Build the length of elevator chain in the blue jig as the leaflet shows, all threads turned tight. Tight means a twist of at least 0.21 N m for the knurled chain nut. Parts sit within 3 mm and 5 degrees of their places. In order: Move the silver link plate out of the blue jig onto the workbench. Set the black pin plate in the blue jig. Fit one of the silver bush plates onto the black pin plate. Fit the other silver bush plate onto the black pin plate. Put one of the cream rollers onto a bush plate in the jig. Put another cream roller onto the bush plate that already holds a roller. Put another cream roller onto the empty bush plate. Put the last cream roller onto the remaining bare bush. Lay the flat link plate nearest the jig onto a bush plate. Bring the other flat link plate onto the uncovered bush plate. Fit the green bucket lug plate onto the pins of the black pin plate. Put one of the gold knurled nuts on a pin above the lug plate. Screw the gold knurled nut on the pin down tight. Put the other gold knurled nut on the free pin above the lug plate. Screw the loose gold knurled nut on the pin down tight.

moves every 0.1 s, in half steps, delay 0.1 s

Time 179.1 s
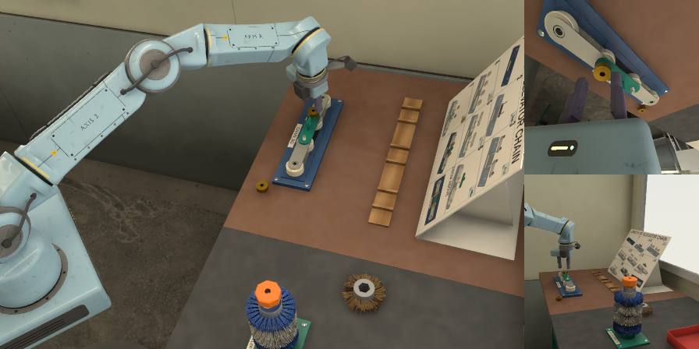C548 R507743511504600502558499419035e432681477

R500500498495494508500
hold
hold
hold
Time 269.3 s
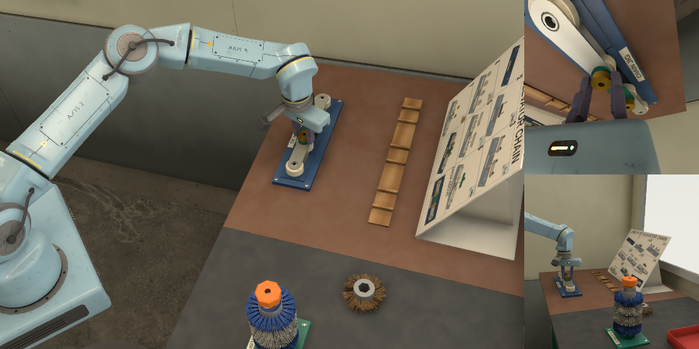C548 R496751498500600499427500568037e418675488

R500500500500500500534
hold
hold
hold
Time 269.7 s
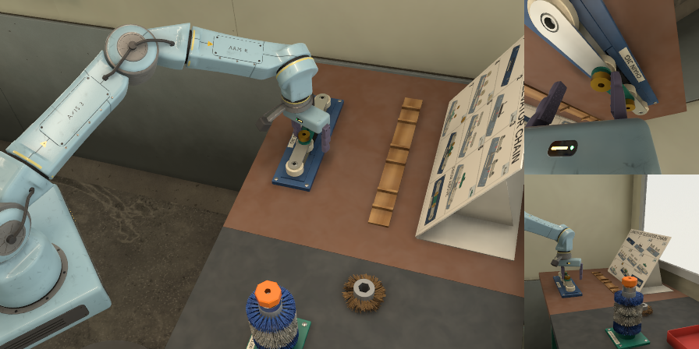C548 R496751498500600499427500568071e418675488

hold
R500496500
R500488502
R498468502500498500500
R496442500498490500500
R492430495498476502500
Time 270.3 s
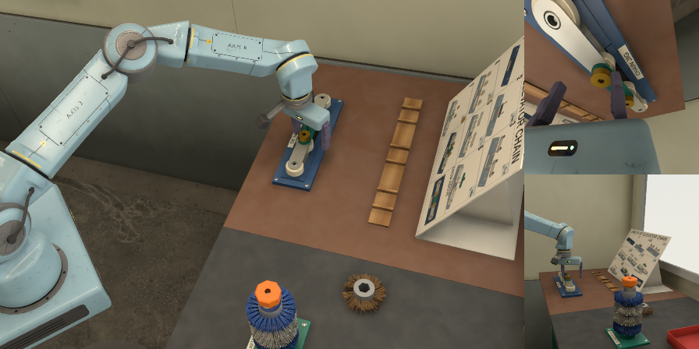C548 R495746499500600499426500567071e417671488

R489432491496458502500
R487446489494448501500
R485458490492446501500
R485466488492444501500
